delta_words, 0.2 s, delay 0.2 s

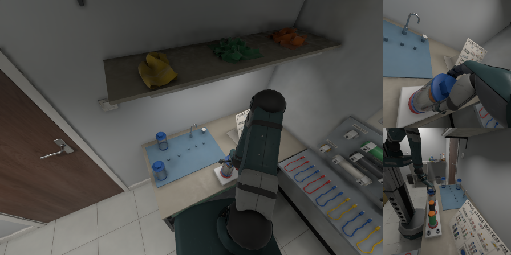R 253 870 469, 0 100 0, 28 0 96, 72, tips 15 4 125, 23 91 126, 6 91 125. Base. Head -10 49. Camera 1078, 0 75 66, 100 0 0

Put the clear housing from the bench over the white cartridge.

R right 1 down 6 away 2 tipaway 0 close 15t502533496i499483500m500483497 B500500500
